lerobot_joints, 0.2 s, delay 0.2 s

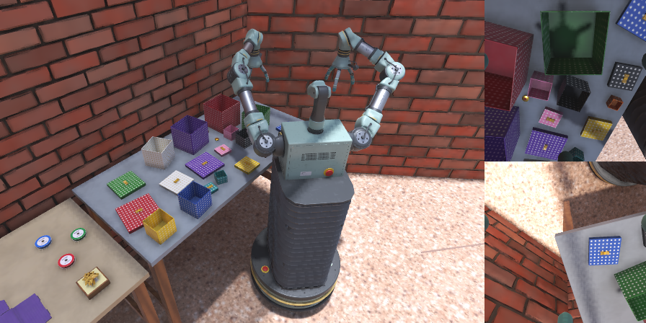R joints 134 38 -96 87 -114 147 85, 434 -231 1176, 0 0 -100, 0 100 0, 142, tips 0 -82 147, 71 41 147, -71 41 147. L joints 129 19 -117 51 -102 131 -110, 574 210 1143, 0 0 -100, 0 -100 0, 142, tips 0 82 147, 71 -41 147, -71 -41 147. Torso joints 257. Base. Camera -1078 407 1936, 76 -6 -64, -8 -100 -1
{"right_j1.pos": 134.3, "right_j2.pos": 38.1, "right_j3.pos": -96.2, "right_j4.pos": 87.0, "right_j5.pos": -114.4, "right_j6.pos": 147.0, "right_j7.pos": 84.8, "right_grip.pos": 100, "right_thumb_x.pos": 0.0, "right_thumb_y.pos": -81.8, "right_thumb_z.pos": 146.7, "right_index_x.pos": 70.7, "right_index_y.pos": 40.8, "right_index_z.pos": 146.7, "right_middle_x.pos": -70.7, "right_middle_y.pos": 40.8, "right_middle_z.pos": 146.7, "left_j1.pos": 129.5, "left_j2.pos": 19.2, "left_j3.pos": -117.3, "left_j4.pos": 51.1, "left_j5.pos": -101.8, "left_j6.pos": 131.4, "left_j7.pos": -110.5, "left_grip.pos": 100, "left_thumb_x.pos": 0.0, "left_thumb_y.pos": 82.0, "left_thumb_z.pos": 146.6, "left_index_x.pos": 71.1, "left_index_y.pos": -41.0, "left_index_z.pos": 146.5, "left_middle_x.pos": -71.1, "left_middle_y.pos": -41.0, "left_middle_z.pos": 146.5, "t1.pos": 257.1, "forward.pos": 0.0, "left.pos": 0.0, "turn_left.pos": 0.0}

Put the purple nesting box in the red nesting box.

{"right_j1.pos": 134.3, "right_j2.pos": 38.1, "right_j3.pos": -96.1, "right_j4.pos": 87.0, "right_j5.pos": -114.4, "right_j6.pos": 147.0, "right_j7.pos": 84.8, "right_grip.pos": 100, "right_thumb_x.pos": 0.0, "right_thumb_y.pos": -81.8, "right_thumb_z.pos": 146.7, "right_index_x.pos": 70.7, "right_index_y.pos": 40.8, "right_index_z.pos": 146.8, "right_middle_x.pos": -70.7, "right_middle_y.pos": 40.8, "right_middle_z.pos": 146.8, "left_j1.pos": 129.4, "left_j2.pos": 19.2, "left_j3.pos": -117.2, "left_j4.pos": 51.0, "left_j5.pos": -101.8, "left_j6.pos": 131.3, "left_j7.pos": -110.5, "left_grip.pos": 78, "left_thumb_x.pos": 0.0, "left_thumb_y.pos": 42.0, "left_thumb_z.pos": 156.6, "left_index_x.pos": 54.1, "left_index_y.pos": -33.0, "left_index_z.pos": 153.5, "left_middle_x.pos": -55.1, "left_middle_y.pos": -32.0, "left_middle_z.pos": 153.5, "t1.pos": 257.1, "forward.pos": -0.1, "left.pos": 0.1, "turn_left.pos": 0.0}
